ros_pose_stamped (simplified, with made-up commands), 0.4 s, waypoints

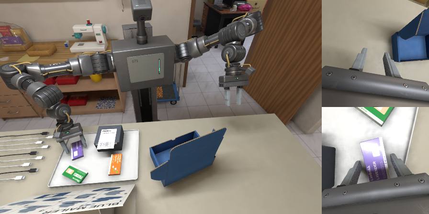R 432 -438 862, 33 5 -94, 16 -99 0, 72. L 552 302 1084, 53 -7 -85, -12 -99 0, 41. Base. Camera 969 -145 1544, -71 19 -68, 27 96 -1
right_pose: {position: {x: 0.4316, y: -0.4383, z: 0.8622}, orientation: {x: -0.982, y: -0.078, z: -0.171, w: 0.014}}
right_gripper: {position: 0.0715}
left_pose: {position: {x: 0.5517, y: 0.3021, z: 1.0842}, orientation: {x: 0.960, y: -0.058, z: 0.275, w: 0.018}}
left_gripper: {position: 0.0405}
base: {forward: 0.0000, left: 0.0000, turn_left: 0.000}

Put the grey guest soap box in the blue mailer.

right_pose: {position: {x: 0.4317, y: -0.4381, z: 0.8624}, orientation: {x: -0.981, y: -0.081, z: -0.176, w: 0.016}}
right_gripper: {position: 0.0648}
left_pose: {position: {x: 0.5520, y: 0.3024, z: 1.0840}, orientation: {x: 0.960, y: -0.052, z: 0.274, w: 0.016}}
left_gripper: {position: 0.0413}
base: {forward: 0.0000, left: 0.0000, turn_left: 0.001}
